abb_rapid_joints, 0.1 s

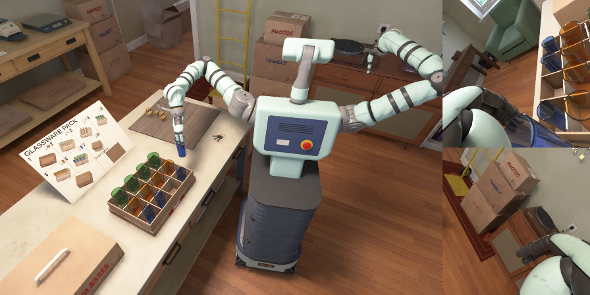R joints 39 133 -6 115 140 -71 48, 430 -347 1154, 0 0 -100, 100 0 0, 81, tips 13 -10 103, 18 89 104, 3 90 105. L joints 101 61 93 131 -106 -71 57, -62 486 999, 1 -1 -100, 92 39 1, 36, tips 13 -13 105, 18 -62 105, 3 -61 106. Torso joints 182. Base. Camera -826 161 1768, 69 12 -71, 17 -99 -1
T_ROB_R: MoveAbsJ [39.1,133.5,-6.4,114.8,139.7,-70.6,48.5], vmax, fine, tool0;
T_ROB_R: g_MoveTo 80.6;
T_ROB_R: Set_thumb [12.6,-10.4,103.3];
T_ROB_R: Set_index [17.8,89.0,104.3];
T_ROB_R: Set_middle [3.4,89.6,105.3];
T_ROB_L: MoveAbsJ [100.8,60.8,93.4,131.3,-106.4,-70.8,56.6], vmax, fine, tool0;
T_ROB_L: g_MoveTo 35.7;
T_ROB_L: Set_thumb [13.2,-13.0,104.6];
T_ROB_L: Set_index [17.6,-61.5,105.5];
T_ROB_L: Set_middle [3.2,-61.0,105.5];
Set_torso [181.6];
Set_base [0.0,0.0,0.0];

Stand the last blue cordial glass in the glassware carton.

T_ROB_R: MoveAbsJ [38.9,133.5,-6.3,114.7,139.6,-70.6,48.5], vmax, fine, tool0;
T_ROB_L: MoveAbsJ [99.8,72.2,92.0,126.2,-105.2,-67.7,49.6], vmax, fine, tool0;
T_ROB_L: g_MoveTo 20.8;
T_ROB_L: Set_thumb [14.8,-33.5,100.6];
T_ROB_L: Set_index [16.9,-48.4,102.5];
T_ROB_L: Set_middle [3.8,-53.4,103.5];
